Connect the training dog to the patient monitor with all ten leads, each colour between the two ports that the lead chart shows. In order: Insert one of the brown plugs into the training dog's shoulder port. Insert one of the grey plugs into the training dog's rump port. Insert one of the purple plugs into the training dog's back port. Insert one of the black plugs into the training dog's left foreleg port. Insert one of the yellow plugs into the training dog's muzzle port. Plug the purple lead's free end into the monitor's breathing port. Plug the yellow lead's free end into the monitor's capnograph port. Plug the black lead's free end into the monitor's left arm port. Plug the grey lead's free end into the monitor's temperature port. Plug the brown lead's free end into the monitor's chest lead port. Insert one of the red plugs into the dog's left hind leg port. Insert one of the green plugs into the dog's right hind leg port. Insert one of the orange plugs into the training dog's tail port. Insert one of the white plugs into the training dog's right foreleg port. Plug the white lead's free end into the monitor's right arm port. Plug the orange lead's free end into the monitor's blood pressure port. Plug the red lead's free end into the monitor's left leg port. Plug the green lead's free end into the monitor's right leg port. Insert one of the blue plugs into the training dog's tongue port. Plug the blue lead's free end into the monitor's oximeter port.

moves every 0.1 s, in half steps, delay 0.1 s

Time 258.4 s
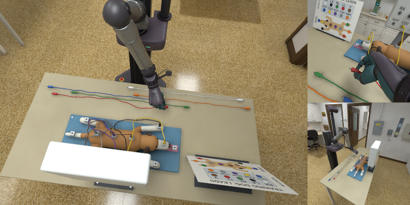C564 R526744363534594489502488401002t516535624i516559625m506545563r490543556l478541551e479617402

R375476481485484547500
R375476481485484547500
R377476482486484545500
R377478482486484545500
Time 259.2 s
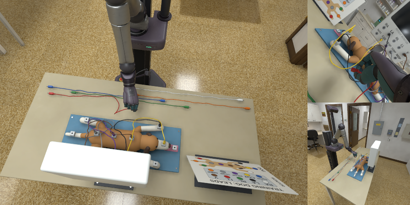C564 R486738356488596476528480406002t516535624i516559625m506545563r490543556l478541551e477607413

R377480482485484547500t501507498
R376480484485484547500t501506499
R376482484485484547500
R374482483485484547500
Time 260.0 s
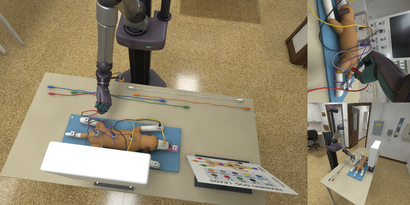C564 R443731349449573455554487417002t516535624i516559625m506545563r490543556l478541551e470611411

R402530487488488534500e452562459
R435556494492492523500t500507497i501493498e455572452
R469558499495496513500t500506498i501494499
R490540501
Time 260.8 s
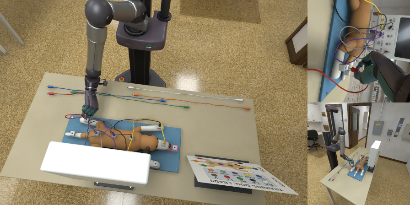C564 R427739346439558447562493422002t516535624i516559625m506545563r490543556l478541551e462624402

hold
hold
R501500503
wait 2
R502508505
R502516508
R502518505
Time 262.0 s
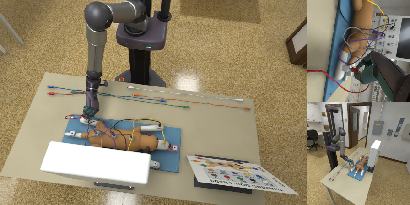C564 R428743347439558447562493422002t515535624i516559625m506545563r490543556l478541551e461627400

Ri501493498
R501502503i501492497
Rt502509498i501491497
Rt503511497i502489496
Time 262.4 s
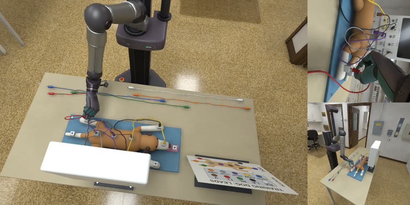C564 R428744347439558446562493422001t515535624i516559625m506545563r490543556l478541551e461628400

Rt503513496i502487496
R501496503t504515495i503485495
R501488503i503484494
R501480503t504516495m500500499
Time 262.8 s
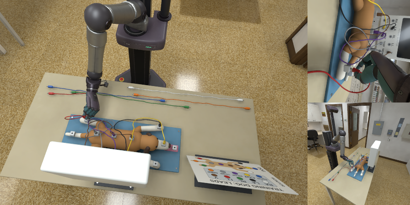C564 R428744347439558447562493422001t515536624i516559625m506545563r490543556l478541551e461627400

R501474503t502513496i502486495l500501500
R501476503t501508497i501492497r499501499
R499484502t501506498i500493498
Rm500500501
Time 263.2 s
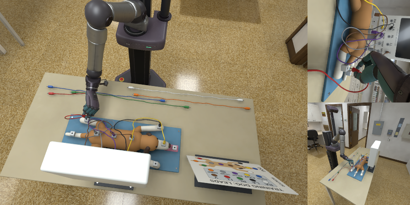C564 R428740347439559447562493422001t516535624i517559625m506545562r490543556l478542551e462624402

R499496502r500500501l501499500
hold
hold
hold
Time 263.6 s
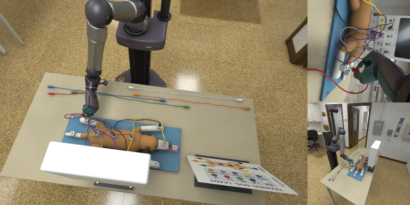C564 R428740347439559447562493422002t517535624i516559625m507545563r490543557l478541551e462624402

hold
R497510498
R496520495
R494524494
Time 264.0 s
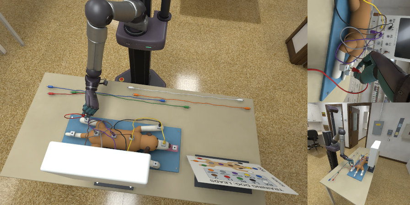C564 R427740347439559447562493422002t517535624i516559625m507545563r490543557l478541551e462625401

R497518498
R499514502
R499512502
R500508500
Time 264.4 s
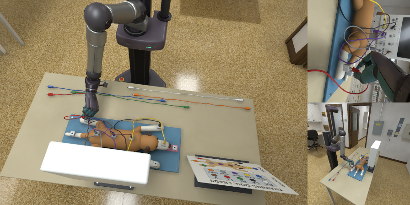C564 R427744346439559447562493422002t517535624i516559625m507545563r490543557l478541551e461628400

hold
Rt500508498i501490497
Rt501510497i502489496r500500499
Rt501512496i502487495
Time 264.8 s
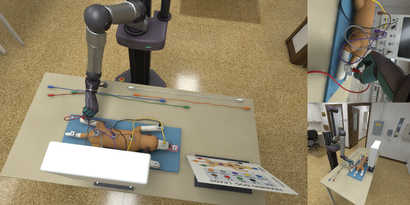C564 R427744346439558446562493422001t516535624i516559625m507545563r490543557l478541551e461628400

Rt502513496i503486495
Rt502515495i503485494l500501500
R503502504t502516495i503484494m500500499
R504502505
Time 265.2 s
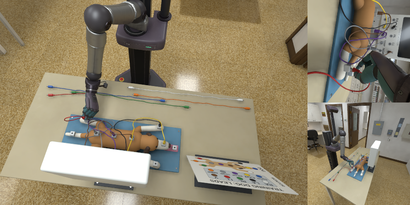C564 R427744346439558446562493422001t515536624i517558625m507545563r490543556l478542551e461628400

R506504506
R508504507
hold
hold
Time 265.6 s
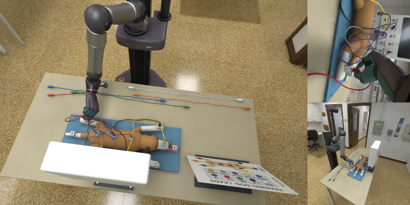C564 R427744346439558446562493422000t515536624i517559625m507545562r490543556l478542551e461628399

hold
R503502504
Rt504515495
hold
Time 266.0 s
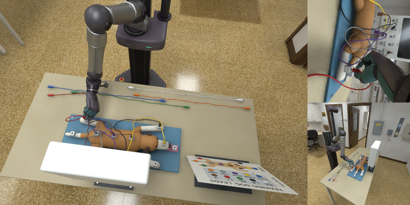C564 R428744346439558446562493422000t515536624i517559625m507545562r490543556l478542551e461628399

Rt505519493i503480492m500500501
Rt506530486i505470485
Rt507533483i506467482
R499506506t507533483i506466481
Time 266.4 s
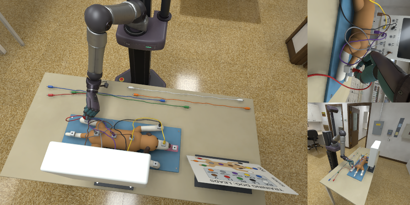C564 R428744346439558446562493422000t515537624i517558625m507545563r490543556l478542551e461628399

R497510510
R494514510
R491518511i507467482
R491520511
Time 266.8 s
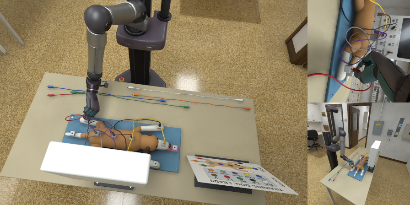C564 R427745347439558446562492422000t515537624i516559625m507545563r490543556l478542551e460629399

R491520511
R493520508t504532483m500501499
R497520505
R500520500
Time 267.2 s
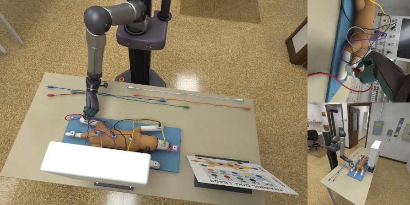C564 R427745347439557445562492422000t513539623i515560626m507545563r490543556l478542551e460630399

R501518498
Rt509529485i508464481
hold
hold
